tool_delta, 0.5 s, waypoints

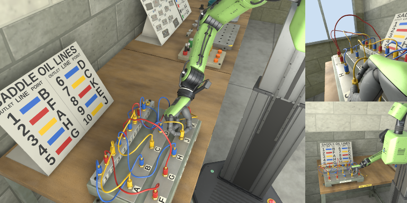R 116 629 546, 21 75 -62, -90 -10 -43, 4, tips 21 32 107, 18 56 109, 7 46 63, -10 43 55. Base. Camera 706, 2 65 76, 100 -3 0

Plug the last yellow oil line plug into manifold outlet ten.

R489497508499499502496t499523486i505476482m500500499r500500499 B500500500
